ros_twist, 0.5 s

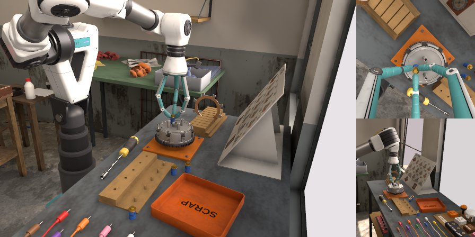R 471 6 112, 0 0 -100, 29 -96 0, 14, tips 0 -13 199, 11 6 199, -12 7 199. Base. Camera 848 -803 482, -37 84 -40, 91 42 4

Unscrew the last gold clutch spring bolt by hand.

twist: {linear: {x: 0.002, y: -0.001, z: 0.001}, angular: {x: 0.00, y: -0.01, z: 1.32}}
gripper: {position: 0.000}
thumb: {thumb_x: 0.000, thumb_y: 0.012, thumb_z: -0.007}
index: {index_x: -0.015, index_y: -0.007, index_z: -0.008}
middle: {middle_x: 0.014, middle_y: -0.008, middle_z: -0.008}
cmd_vel: {linear: {x: 0.000, y: 0.000}, angular: {z: 0.000}}
